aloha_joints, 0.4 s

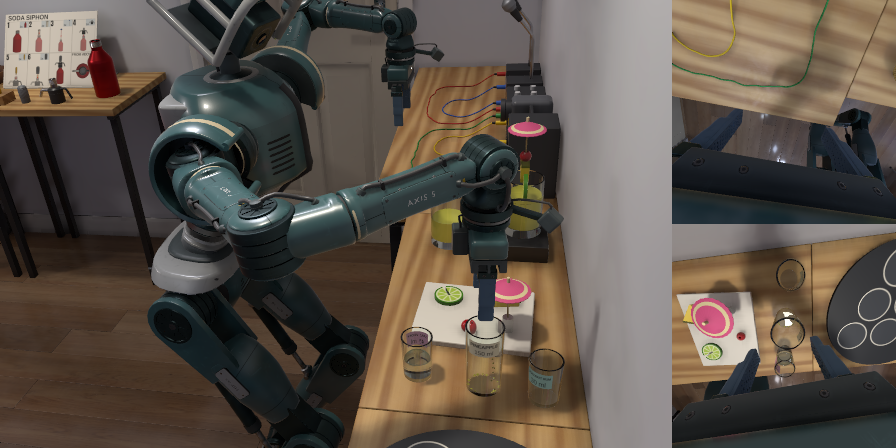R joints 99 53 -90 87 95 -98 26, 505 -318 165, -1 -2 -100, 14 -99 1, 71. L joints 33 110 -23 130 110 -89 30, 281 390 182, 0 0 -100, 0 -100 0, 110. Torso joints 324. Base. Camera 531 -1125 742, -24 84 -49, 97 23 -8
[0.584, 1.913, -0.402, 2.263, 1.922, -1.547, 0.524, 1.00, 1.735, 0.926, -1.576, 1.517, 1.653, -1.717, 0.453, 0.65, 0.324, 0.000, 0.000, 0.000]

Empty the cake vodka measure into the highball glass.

[0.583, 1.912, -0.399, 2.262, 1.922, -1.549, 0.524, 1.00, 1.673, 1.058, -1.586, 1.821, 1.678, -1.759, 0.398, 0.65, 0.324, 0.000, 0.000, 0.000]
